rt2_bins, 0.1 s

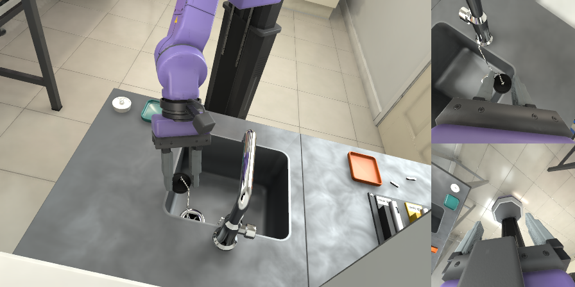R 424 4 1114, 0 0 -100, 0 -100 0, 94. L 515 507 865, 19 48 -86, 93 -36 0, 38. Camera 727 750 1338, -50 -45 -74, -79 58 19

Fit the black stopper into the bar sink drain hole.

0 128 128 128 128 128 128 0 128 128 128 128 128 128 165
